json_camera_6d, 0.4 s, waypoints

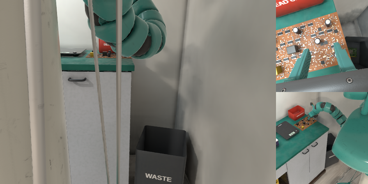R -90 -223 965, -3 67 74, 100 0 3, 46. Camera 899, 4 -95 -31
{"arm": {"position": [-0.090, -0.223, 0.965], "rotation": [-0.021, -0.742, 0.671, 0.999, 0.003, 0.035], "gripper": 0.046}}

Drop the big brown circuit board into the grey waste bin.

{"arm": {"position": [-0.167, -0.226, 0.983], "rotation": [-0.070, -0.723, 0.687, 0.995, -0.001, 0.099], "gripper": 0.046}}
